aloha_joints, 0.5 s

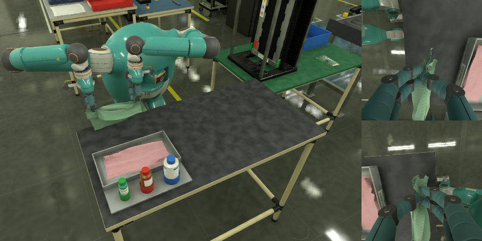R joints 132 125 -71 142 122 -100 -126, 287 -345 138, 2 0 -100, -100 9 -2, 0, tips 0 -8 147, 12 5 148, -12 5 148. L joints 138 19 -66 98 -75 91 106, 311 -167 133, 0 -11 -99, 100 -10 1, 0, tips 0 7 146, 12 -6 147, -12 -3 148. Torso joints 322. Base. Camera 1188 -483 798, -64 40 -66, 52 85 1
[2.417, 0.331, -1.149, 1.710, -1.311, 1.589, 1.851, 0.00, 0.000, 0.007, 0.146, 0.012, -0.006, 0.147, -0.012, -0.003, 0.148, 2.302, 2.189, -1.240, 2.476, 2.124, -1.738, -2.199, 0.00, 0.000, -0.008, 0.147, 0.012, 0.005, 0.148, -0.012, 0.005, 0.148, 0.322, 0.000, 0.000, 0.000]

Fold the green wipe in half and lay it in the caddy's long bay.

[2.366, 0.324, -1.219, 1.751, -1.404, 1.534, 1.864, 0.00, 0.000, -0.010, 0.138, 0.012, 0.008, 0.141, -0.012, 0.011, 0.141, 2.046, 2.204, -1.194, 2.512, 1.960, -1.510, -2.247, 0.00, 0.000, 0.011, 0.137, 0.012, -0.010, 0.141, -0.012, -0.010, 0.141, 0.323, 0.000, 0.000, 0.001]
